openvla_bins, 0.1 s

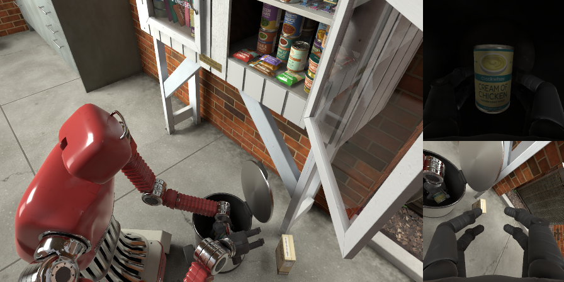R 136 331 930, 58 7 81, 77 -36 -52, 38, tips 18 -27 146, 18 27 146, -18 27 146, -18 -27 146. L 57 497 1430, 2 71 70, -78 45 -43, 58, tips 19 36 146, 18 -38 146, -18 -38 146, -18 37 146. Camera 1522, 1 -71 -71

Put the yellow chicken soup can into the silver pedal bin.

128 128 128 128 128 128 77 128 128 128 128 128 128 128 128 128 128 128 128 128 137 137 128 128 128 87 128 128 128 128 128 128 128 128 128 128 128 128
